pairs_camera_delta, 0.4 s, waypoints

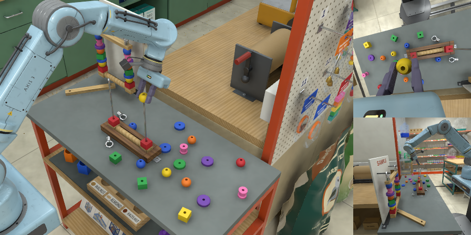R -112 -71 1182, -34 90 28, -74 -44 51, 30. Camera 963, 2 -76 -65

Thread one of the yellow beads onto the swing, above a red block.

position x=-1 y=+48 z=+41 grip=-30
